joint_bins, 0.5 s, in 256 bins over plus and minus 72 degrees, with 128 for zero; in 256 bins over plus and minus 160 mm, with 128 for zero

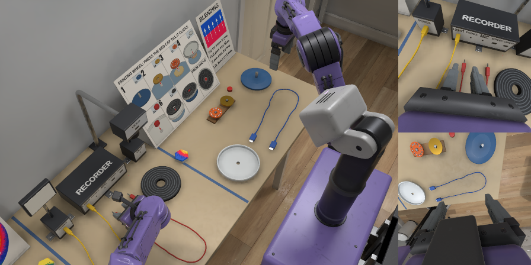R joints 148 6 -52 88 46 -82 -34, 420 -565 250, 0 0 -100, 0 -100 0, 94. L joints 112 36 48 112 26 61 84, 592 149 70, 70 0 -71, 0 -100 0, 31. Torso joints 724. Base. Camera 61 468 1172, 36 -51 -78, -84 -55 -2

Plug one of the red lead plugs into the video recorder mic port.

128 128 128 128 128 128 128 255 116 123 128 116 120 123 134 83 128 128 128 128
